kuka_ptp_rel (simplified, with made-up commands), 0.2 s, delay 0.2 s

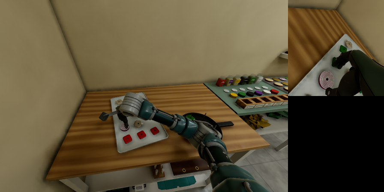R joints 56 29 -54 115 38 -93 48, 528 -10 913, -1 -1 -100, 97 26 -1, 58, tips 15 10 124, 24 83 125, 7 83 125, -9 40 66, -22 39 59. Torso joints 638. Base. Head -14 37. Camera 138 -24 1373, 77 -19 -61, -25 -97 0

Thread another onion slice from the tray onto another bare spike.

PTP_REL {A1 -1.25, A2 0.10, A3 -0.67, A4 -0.49, A5 -1.31, A6 1.43, A7 0.00}
GRIP(58.3)
